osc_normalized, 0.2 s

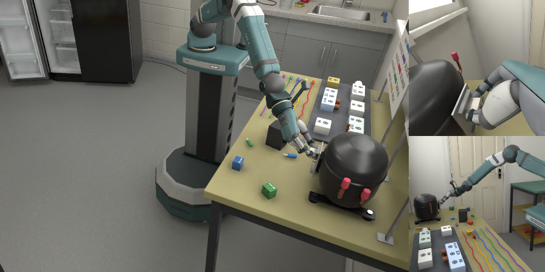R 595 587 118, 1 82 -58, 99 -7 -9, 9, tips 10 29 123, 15 62 125, 7 45 63. Base. Camera 1387 562 643, -77 -30 -57, -40 91 5

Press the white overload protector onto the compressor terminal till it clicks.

[-0.004, -0.032, 0.006, -0.013, -0.050, 0.018, 1.00, 0.000, 0.000, 0.000, 0.000, 0.000, 0.000, 0.000, 0.000, 0.000, 0.001, 0.000, 0.004]
